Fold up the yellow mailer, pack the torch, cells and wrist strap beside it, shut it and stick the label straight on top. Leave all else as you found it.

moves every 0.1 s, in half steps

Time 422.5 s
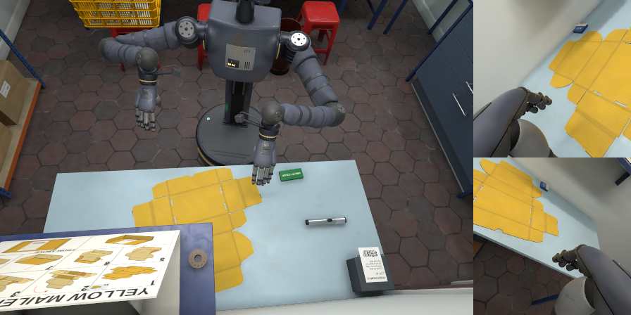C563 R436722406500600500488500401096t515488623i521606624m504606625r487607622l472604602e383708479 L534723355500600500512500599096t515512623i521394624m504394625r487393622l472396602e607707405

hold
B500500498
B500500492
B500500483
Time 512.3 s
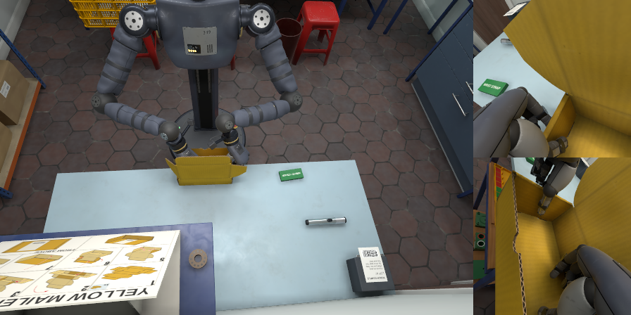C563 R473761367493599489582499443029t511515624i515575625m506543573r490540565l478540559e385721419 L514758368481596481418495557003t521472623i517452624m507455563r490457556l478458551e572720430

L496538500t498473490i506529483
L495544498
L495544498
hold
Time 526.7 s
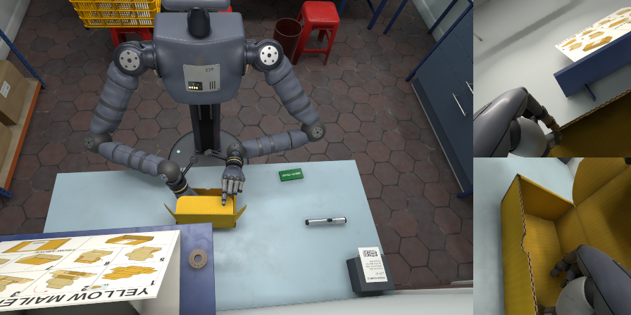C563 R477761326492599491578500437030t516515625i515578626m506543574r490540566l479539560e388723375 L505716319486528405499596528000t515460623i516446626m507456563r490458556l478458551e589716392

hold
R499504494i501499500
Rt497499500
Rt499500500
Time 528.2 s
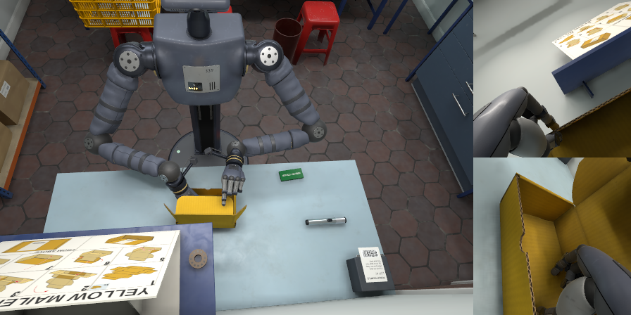C563 R477761326492599491578500437034t515513625i514582625m506543574r490540566l479539560e388723375 L505715319487535407499594535000t515461623i516444627m507455563r490458556l478458551e590715392

L503480496521500498500t500503500i500498500
Ri500499501 L503478496518500500500t500504500i500498499
Rt500498500i500498501 L501476497516500500500t500510501i499490499m500500502r500501502l500501501
L499476503513500500500t500518501i499480498m500500504r500501506l501502505
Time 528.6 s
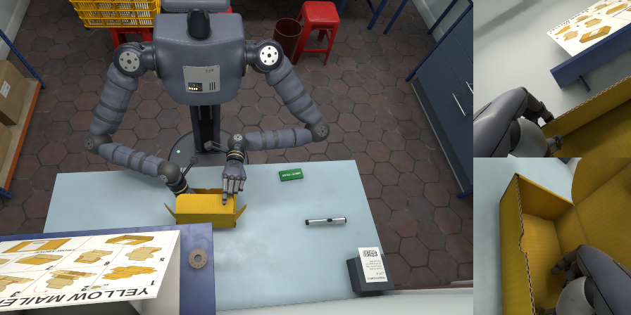C563 R477761325492599491578500437035t515513625i515583626m506543574r490540566l479539560e388723375 L505712319486545412500589546003t515466624i516440626m507456564r490459557l478459551e591712390

L500472509509500500500t500524501i499474498m500501504l500501504
R496488502t500500499 L505470522507498501500t500527500i500476499m500501507l500501503e508484494
R492470506500502500500t500501500i501498500 L512470535504498500500t500520500i500484500m500500506r500500502l500500502
R493446513i501500500 L535480527509498500500t500510500i500492501m500500505r500500502
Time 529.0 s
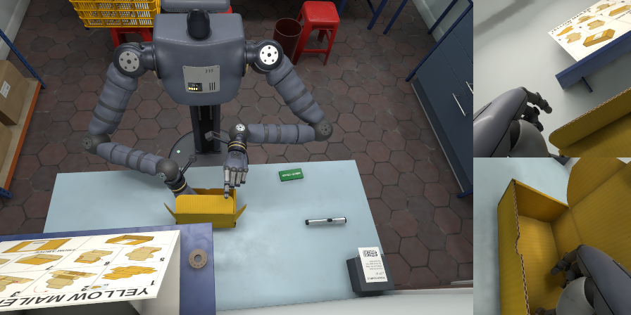C563 R476757326492599491577500437035t515512624i515581626m506543574r490540566l479539560e387722375 L507705325487551415499586552050t515497625i515409625m507456572r490460563l478460556e593709390

R494426519 L566492508516496500500r500500502l500500502
R485422524 L588502491520496499500r500500502e568442552
R470432529498498501500 L598508484524496498500r500500502l500500502e570430560
R443452526495492503500 L602510482525494500500r500500502e563428566
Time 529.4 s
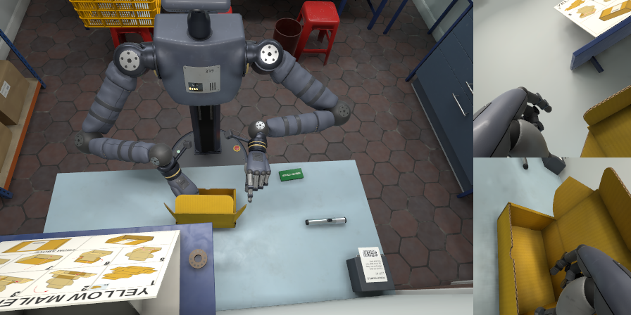C563 R473742331492599490578499437035t515513625i516581626m506543574r490540566l479539560e383717373 L524706324490563423498578563051t515498625i515407626m507457574r490460565l478460558e607697400

R416478520493488504500 L602510482525494500500l501500501e553430569
R402494511491484505500 L600512483524494498500e544436570
R400498503491482505500 L595514488524494498500l501501501e532446564
R407502486491484505500 L590518495525494500500e522454558
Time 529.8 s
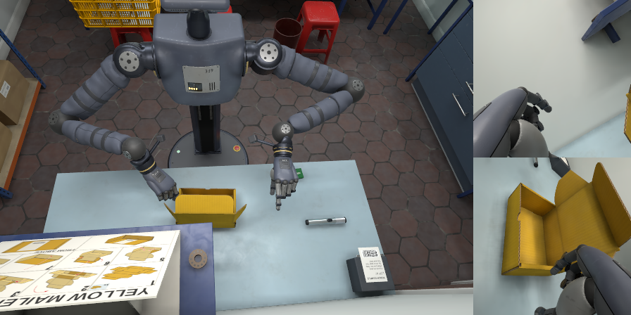C563 R452739333491598482584498447035t515513625i516581626m506543574r490540566l479539560e364706385 L546709321493576435495564576051t515498625i515407626m507457574r490460566l479461559e616683416

R413506469489484506500 L583522503527494499500e519456553
R421508449488484504500 L573526513526494498500
R427512435490484503500 L564532523524494498500
R431514426491484505500 L555536534525494500500
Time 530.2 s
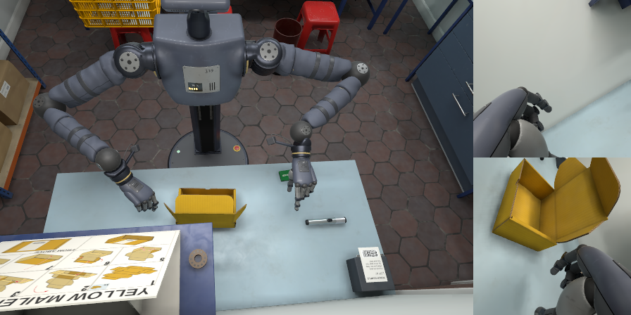C563 R433741321491596472591497459035t515513625i516581626m506543574r490540566l479539560e354695393 L565716325496588453491547588051t515498625i515407626m507457574r490460566l479461560e620676427

R434516422489484506500 L548542543527494499500
R433516420488482504500 L537546553526494498500
R433516420488482504500 L529550564524494498500
R433514420488484507500 L522552572525494500500
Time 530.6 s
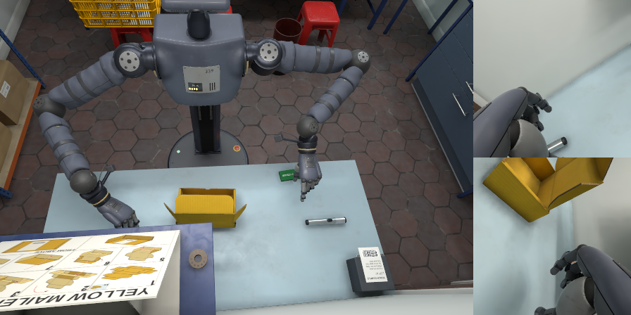C563 R418744303492593463596497471035t515513625i516581626m506543574r490540566l479539560e355695391 L572727339498596470487529595051t515498625i515407626m507457574r490460566l479461560e620671436

R434514422488484507500 L515556578527494499500
R434514422488482504500 L512560582527494499500
R433516420488482504500 L512560582525494500500
R432516419488484507500 L509560581525494500500
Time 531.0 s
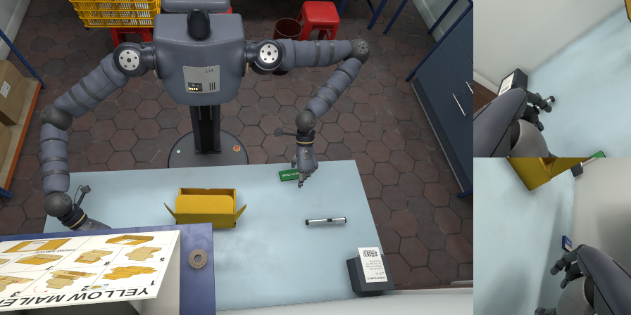C563 R403747285495589455599498484035t515513625i516581626m506543574r490540566l479539560e360699384 L575740357499599489483510598051t515498625i515407626m507457574r490460566l479461560e620667445

R433514420488484507500 L511558580526496498500
R453512446491488505500 L508540557520498499500
R482506478 L503516523
Ri499500500
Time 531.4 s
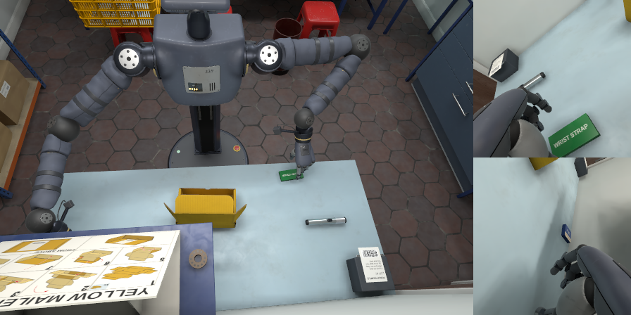C563 R396749275496587450600499491035t515513625i516581626m506543574r490540566l479539560e368701376 L576747367500600500481500598051t515498625i515407626m507457574r490460566l479461560e619664448

hold
hold
hold
hold
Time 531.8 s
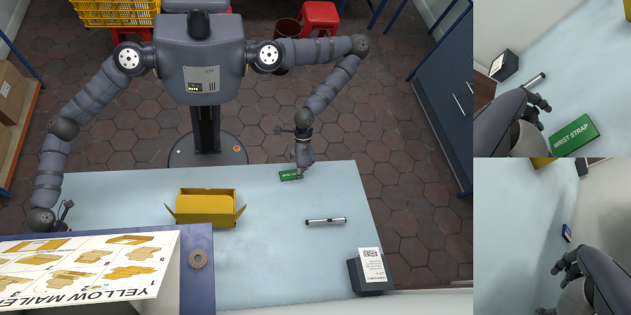C563 R395749275495587450600500491035t515512625i515582626m506543574r490540566l479539560e367701376 L576747367500600500482500598051t515498625i515407626m507457574r490460566l479461560e619665448

L501498502
hold
hold
hold
